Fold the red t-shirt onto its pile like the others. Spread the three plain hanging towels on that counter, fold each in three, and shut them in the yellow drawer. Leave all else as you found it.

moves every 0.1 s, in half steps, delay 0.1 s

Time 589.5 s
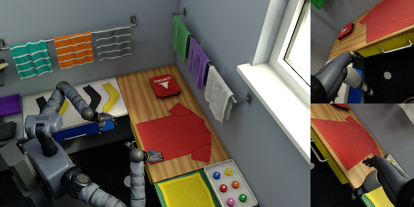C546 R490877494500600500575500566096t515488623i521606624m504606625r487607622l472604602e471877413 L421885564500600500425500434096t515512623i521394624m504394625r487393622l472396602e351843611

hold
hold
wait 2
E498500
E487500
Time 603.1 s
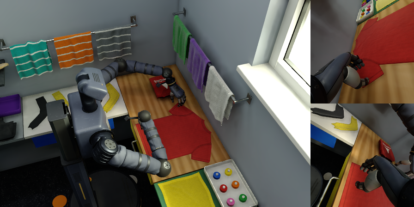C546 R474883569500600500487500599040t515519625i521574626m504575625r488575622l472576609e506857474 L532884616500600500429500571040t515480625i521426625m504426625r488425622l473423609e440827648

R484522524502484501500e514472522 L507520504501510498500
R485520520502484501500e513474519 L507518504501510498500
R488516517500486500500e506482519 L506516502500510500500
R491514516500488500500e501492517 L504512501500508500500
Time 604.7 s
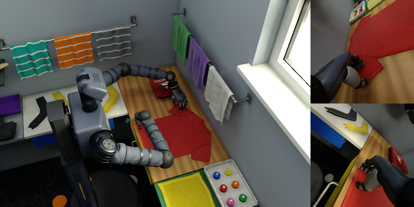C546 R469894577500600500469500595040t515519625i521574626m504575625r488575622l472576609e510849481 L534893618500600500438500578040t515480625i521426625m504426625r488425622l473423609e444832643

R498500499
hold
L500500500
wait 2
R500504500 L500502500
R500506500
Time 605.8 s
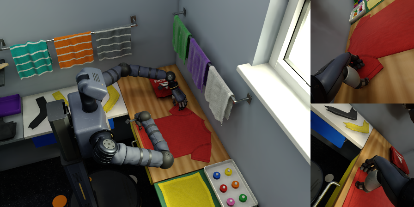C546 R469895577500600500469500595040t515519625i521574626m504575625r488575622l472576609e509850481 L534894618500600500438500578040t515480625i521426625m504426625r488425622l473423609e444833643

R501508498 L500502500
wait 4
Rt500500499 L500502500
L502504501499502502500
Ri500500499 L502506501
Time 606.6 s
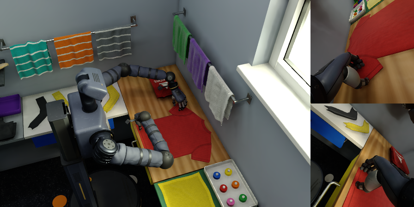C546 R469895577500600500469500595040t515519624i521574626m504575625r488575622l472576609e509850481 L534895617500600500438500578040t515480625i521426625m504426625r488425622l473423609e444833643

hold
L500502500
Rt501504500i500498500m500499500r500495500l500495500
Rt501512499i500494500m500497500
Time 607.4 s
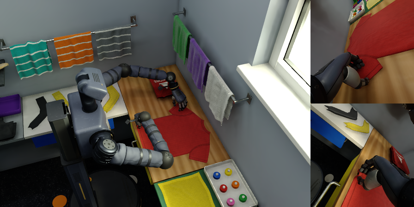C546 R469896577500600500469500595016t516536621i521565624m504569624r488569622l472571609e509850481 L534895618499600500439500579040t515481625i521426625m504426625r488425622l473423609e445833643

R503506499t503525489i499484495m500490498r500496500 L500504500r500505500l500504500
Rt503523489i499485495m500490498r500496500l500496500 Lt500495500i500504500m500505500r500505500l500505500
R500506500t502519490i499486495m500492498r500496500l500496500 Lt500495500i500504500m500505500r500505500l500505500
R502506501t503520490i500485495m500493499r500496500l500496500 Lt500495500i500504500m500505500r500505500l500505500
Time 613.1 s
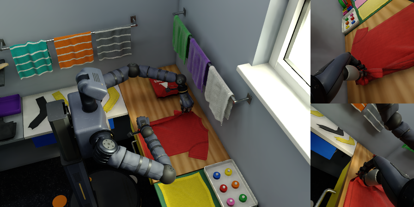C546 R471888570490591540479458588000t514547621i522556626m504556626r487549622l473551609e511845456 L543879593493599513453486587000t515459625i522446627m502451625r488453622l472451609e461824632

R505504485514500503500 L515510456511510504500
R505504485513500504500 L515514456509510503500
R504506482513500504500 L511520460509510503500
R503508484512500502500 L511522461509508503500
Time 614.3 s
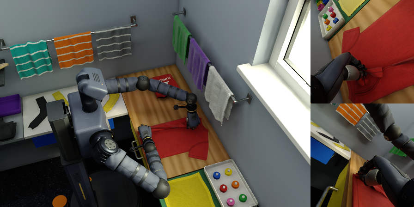C546 R473892561485577562481436575000t514547621i522556626m504557626r488549622l473551609e503851439 L550892571489594533470465589000t515459625i522446627m502452625r488453622l472451609e477826604

L499500502
R500500500
hold
hold
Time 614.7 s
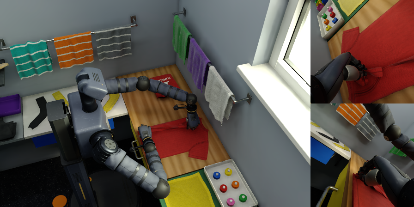C546 R474892561485577562481436575000t514547621i522556626m504557626r488549622l473551609e503851439 L550892572489594533470465589000t515459625i522446627m502452625r488453622l472451609e478826603

Rt505522488i497483492m501491495r500503500l499503501 L500498500t504465482i497521491m503506496r500496500l500497500
R499496502t502501498i498498498m501502498r499511501l497511501 L500496500t501489494i498503497m502494499r499486502l498487501
Rt501480503i499512500m500513499r500521500l499520500 Lt500513499i499487499m500485501r499475502l499481501
R498496499t502474504i501515500m500514500l500515500 L501496498t499521499i500484499m500481500r500483499l501481500
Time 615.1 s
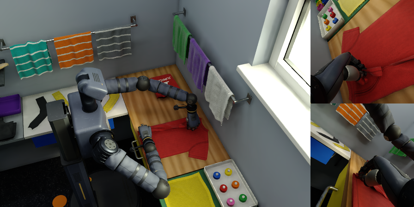C546 R474892561485577562481436575000t513546621i520558625m504559625r487556622l471558610e503851439 L550892571489594533470465589000t515457624i521443627m504447625r487444623l471443610e478826603

R499496497t502475503i501515500m500512500r501509499l501509500 L501496498t500524500i500483499m501481500r501492498
R501496498t500489501i500507500m500505500r500505500l501506500 L501496498t500512500i500492499m501490500r501495498l501493499
R501496498t500498500i500501500m500501500 Lt500503500i500498499m500497500
R501496498 L501498498i500501500m500501500
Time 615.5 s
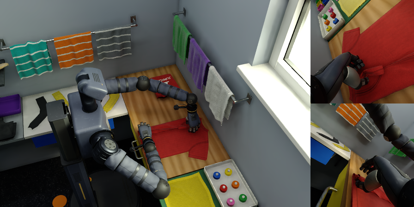C546 R473891561485577562481436575037t515521625i521573625m504572625r488571622l472573610e503850439 L550891571489594533470465589038t515480624i521427625m504427625r488429621l472426610e478826603

R501496496 L501496496
R503496492 L502496494
R503496491 L503498492
R504496489 L503498491
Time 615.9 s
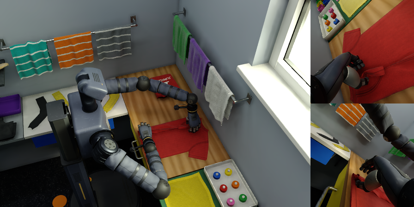C546 R474890560485577562481436575035t515522624i521572625m504572625r487572622l472574610e504849438 L550890570489594533470465589036t515479624i521428625m504428625r488427621l472425609e478825602

R504496487 L503496491
R504498487 L503496491
R501498492
hold
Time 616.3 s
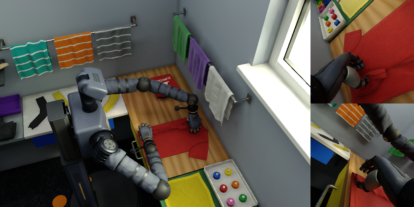C546 R475889557485577562481436575035t515522624i521572625m504572625r487572622l472574610e504847435 L551890568489594533470465589036t515479624i521428625m504428625r488427621l472425609e479825600

R500500500 L500500500
hold
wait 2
R500496500497502501500 L498494499498498499500
R500490500494502500500 L498488499496498499500
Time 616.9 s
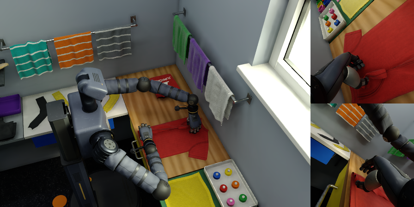C546 R475889557485577562481436575035t515522624i521572625m504572625r487572622l472574610e504846435 L551890568489594533470465589036t515479624i521428625m504428625r488427621l472425609e479825600

R501488498492502497500 L497482501496496499500
R503486499491504497500 L497480503496496499500
R503484497490504499500 L497480503494496498500
R501482496490504499500 L496478501494494498500
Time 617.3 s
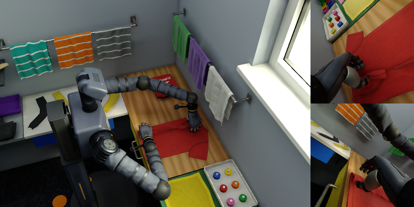C546 R475887557488580558483441579035t515522624i521572625m504572625r487572622l472574610e504845434 L551887568489595530468468589036t515479624i521428625m504428625r488427621l472425609e478824603

R506482496488504498500 L493478502494494498500
R506482494486504497500 L491478503492492497500
R508480494482510498500 L487480506491486497500e479490544
R509480492477516501500 L484482509489482494500e474490552
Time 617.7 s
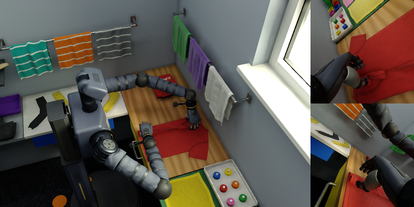C546 R477883555490586551484448584035t515522624i521572625m504572625r487572622l472574610e505842434 L549882568490596525463473589036t515479624i521428625m504428625r488427621l472425609e476823609

R511480491473518499500 L479484518490480492500
R518480489471520499500 L475482525488478492500
R522482486472520501500 L469484530488476492500
R524482485472518501500 L466486533488478492500
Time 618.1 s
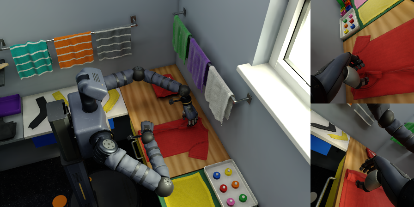C546 R480879552496594534497466594035t515522624i521572625m504572625r487572622l472574610e507840437 L545878571492599515448483584036t515479624i521428625m504428625r488427621l472425609e469821622

R527484484473518499500 L463488534490480492500
R528484484475518498500 L462488538489480494500
R526486485479516499500 L463490536489482494500e447496550
R524490485481514500500 L466494533491484495500e447492546
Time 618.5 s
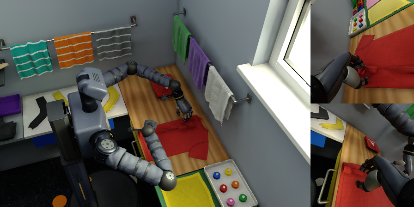C546 R486876548499599514511486598035t515522624i521572625m504572625r487572622l472574610e511833441 L537875579496600506434493575036t515479624i521428625m504428625r488427621l472425609e457821636

R523492487483512501500 L469496530493486496500
R521492488485510501500 L475496525495488496500
R513494494 L487496515
L494498504
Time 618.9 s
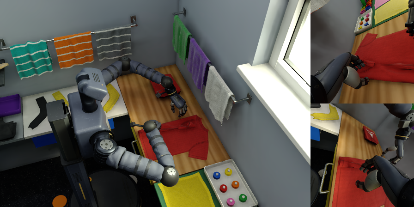C546 R491874544499600501520499598035t515522624i521572625m504572625r487572622l472574610e513828444 L531874585500600500426500567036t515479624i521428625m504428625r488427621l472425609e446820645

R500500500498500499500
hold
hold
R493506508500496500500t500505500i500496500m500496500r500495500l501497500 L506506502500504500500t500496500i500503500m500504500r500504500l500504500
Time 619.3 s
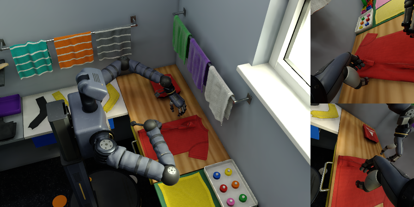C546 R491874544500600500521500598035t515522624i521572625m504572625r487572622l472574610e514827444 L530874586500600500426500567036t515479624i521428625m504428625r488427621l472425609e446820645

R486512516502492501500t500506500i500490500m500489500r500494500l500489500 L514512503500508500500t500489500i500511500m500511500r500511500l500511500
R482518523502490501500t500506500i500495500m500495500r500494500 L517518506500510500500t501491498i500504499m500502499r500505500l501505500
R478520528500488500500t500505500i500494500m500494500r500494500l500495499 L519520506500510500500t500499500i500501500m500502500l501503500
R475522532500486500500t500504500l501499499 L521522507500512500500t500499500i500503500m500503500r500503500l500503500
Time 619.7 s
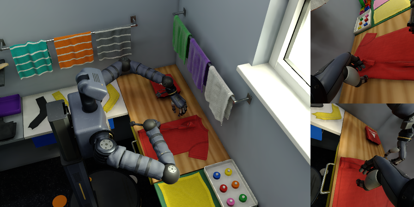C546 R489876547499600500516500599022t515527624i521564626m504564626r487566622l472565610e515829448 L532876587500600500429500570020t515470624i521435625m504435625r488435621l472433610e447822644

R472524533500484500500t500503499i500497499m500498499 L523524508500516500500i500503501m500504501
R472526535501484498500t501515495i499492497m500495498 L525526508500516500500t500498501i500504500m500504500
R473526537501484498500t500504499i500497500m500498500 L525526506500516500500t500498500m500501500
R471524537500484500500t501510497i500495499m500497499 L525526506500516500500t501482495i499510497m500505498
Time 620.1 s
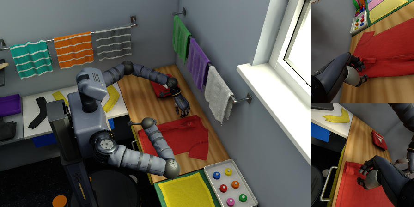C546 R483881555500600500504500600010t516535623i521559624m504561625r487562622l473564609e516833457 L537881588500600500437500578017t516470624i521437625m504438625r488438621l472436610e452826640

R472524535500484500500t501514495i500493497m501496498 L525524508500514500500t499498500i500501500m500501500
R475524532502486501500t499493502i500504501m500502501 L521524507500514500500t500493498i500504499m500503499
R478520528502488501500 L519520506500512500500t499508503i501496502m500498501
R480516523500488500500 L517518506502510501500t500506502i500497501
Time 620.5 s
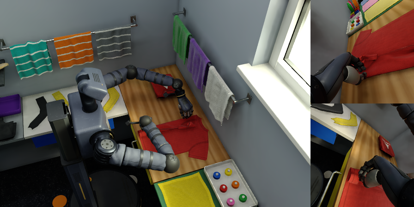C546 R477887563500600500492500600000t516543621i521556624m504557624r487562622l473564609e516837467 L543887590500600499447500585006t515462623i521442624m504440625r488438621l472436610e457831634

R484514518500490500500 L513514504502508501500
R491508509i500501500 L508506503501506498500t500502500
hold
hold
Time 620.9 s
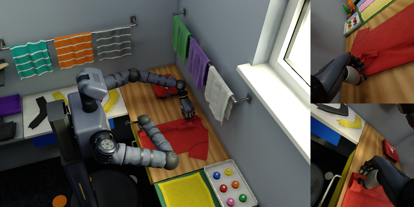C546 R474890567500600500485500599014t515532624i521561625m504561625r487562622l473564609e515838472 L546890591499600500453500588014t515468625i521439625m504439625r488438621l472436610e461832630

L500500500
R500500500
R500508500 L501510498
R500516500 L499516496
R499516497 L498516493
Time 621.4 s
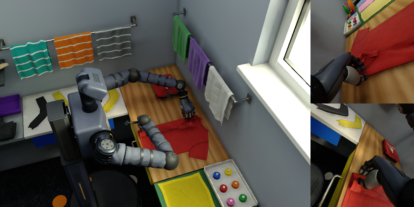C546 R474891567500600500485500599014t515532624i521561625m504561625r487562622l473564609e515839472 L546891591500600500453500588014t515468624i521439625m504439625r488438621l472436610e461833629

R499512497 L499514491
R499506496 L502508488
R502502494 L503502486
R501500490 L504500480e509492492
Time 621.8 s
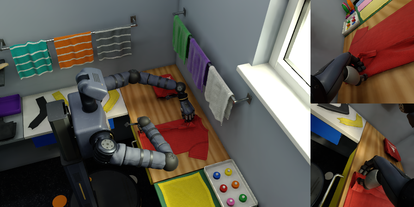C546 R473893566500600500485500599014t515532624i521561625m504561625r487562622l473564609e515840471 L546894589500600500453500588014t515468624i521439625m504439625r488438621l472436610e461835628

R502500488 L506500477
R505500485 L510500472
R506502483 L510502465
R504500480 L510500463
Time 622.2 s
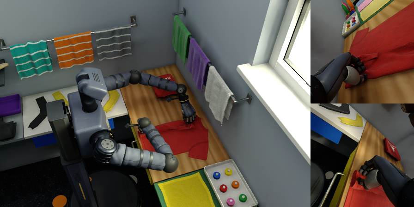C546 R474893564500600500485500599014t515532624i521561625m504561625r487562622l473564609e515840468 L547894584500600500453500588014t515468624i521439625m504439625r488438621l472436610e463834626

R505500478 L511500461
R508500477 L514500458
R508500475 L514500458
R507500473 L512500458
